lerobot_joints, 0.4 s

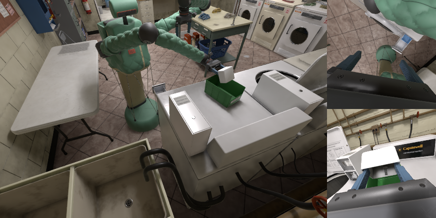R joints 116 -12 -126 85 -145 82 -56, 893 290 1103, 99 -10 -8, -10 -99 0, 69. L joints 131 58 -95 126 -56 101 -110, 518 244 1288, 0 0 -100, 0 -100 0, 110. Torso joints 633. Camera 1363 -596 1713, -56 40 -73, 62 78 -5
{"right_j1.pos": 115.9, "right_j2.pos": -12.1, "right_j3.pos": -126.3, "right_j4.pos": 84.6, "right_j5.pos": -145.1, "right_j6.pos": 81.9, "right_j7.pos": -55.7, "right_grip.pos": 63, "left_j1.pos": 130.7, "left_j2.pos": 58.4, "left_j3.pos": -95.0, "left_j4.pos": 126.0, "left_j5.pos": -55.6, "left_j6.pos": 101.2, "left_j7.pos": -109.8, "left_grip.pos": 100, "t1.pos": 632.7}

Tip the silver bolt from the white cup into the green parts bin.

{"right_j1.pos": 115.8, "right_j2.pos": -13.0, "right_j3.pos": -127.6, "right_j4.pos": 84.9, "right_j5.pos": -147.4, "right_j6.pos": 83.9, "right_j7.pos": -53.7, "right_grip.pos": 65, "left_j1.pos": 130.7, "left_j2.pos": 58.4, "left_j3.pos": -95.0, "left_j4.pos": 126.0, "left_j5.pos": -55.5, "left_j6.pos": 101.2, "left_j7.pos": -109.7, "left_grip.pos": 100, "t1.pos": 632.7}
